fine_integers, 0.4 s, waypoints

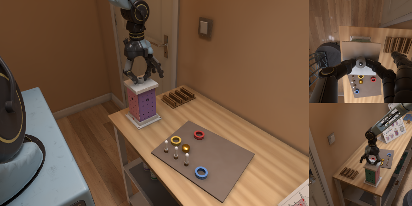R 567 397 1045, 1 1 -100, 100 -1 1, 23, tips 0 -24 175, 30 95 176, 0 23 177, -30 95 176. Base. Camera 158 -308 1474, 46 68 -57, 81 -58 -3
56653,39655,104547,22326,22099,145,2347,0,-2387,17492,3034,9548,17577,0,2290,17747,-3034,9516,17593,0,0,0

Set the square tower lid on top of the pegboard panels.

56584,39646,103457,22320,22108,146,855,0,-471,16736,3034,9629,17566,0,-642,16472,-3034,9485,17606,1,2,1
